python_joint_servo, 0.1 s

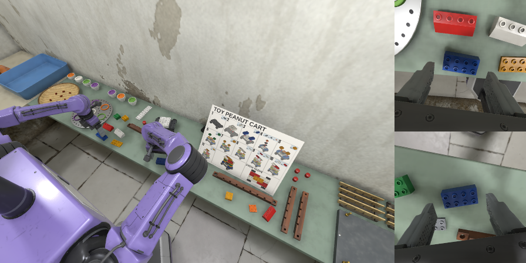R joints 106 6 54 91 -52 -67 64, 462 14 61, 0 0 -100, -46 89 0, 78. L joints 150 97 15 118 -74 -95 -124, 388 417 62, 0 0 -100, 3 -100 0, 78. Torso joints 761. Base. Camera 175 -413 896, 50 35 -79, 57 -82 0
right.servo_j([1.858, 0.106, 0.942, 1.580, -0.914, -1.169, 1.124])
right.gripper.move(0.078)
left.servo_j([2.616, 1.697, 0.264, 2.052, -1.288, -1.664, -2.159])
left.gripper.move(0.078)
torso.move(0.761)
base.move(0.000, 0.000, 0.000)

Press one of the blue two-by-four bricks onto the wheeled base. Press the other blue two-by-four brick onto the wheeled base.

right.servo_j([1.806, 0.086, 0.917, 1.549, -0.962, -1.125, 1.119])
left.servo_j([2.575, 1.556, 0.159, 2.020, -1.338, -1.416, -2.223])
